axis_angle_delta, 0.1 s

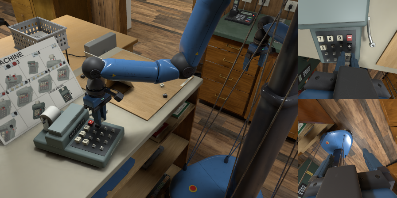R 210 -215 945, 0 0 -100, 0 -100 0, 94. L 161 622 955, 0 -1 -100, 50 -87 1, 18. Base. Camera -570 818 1636, 69 -38 -62, -46 -89 3

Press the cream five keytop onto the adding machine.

right position: 0.0 0.0 0.0
left position: -1.8 3.9 -0.9; rotation: 0.03 0.04 1.00 10.5; gripper: 0.0
base: 0.0 0.0 0.0
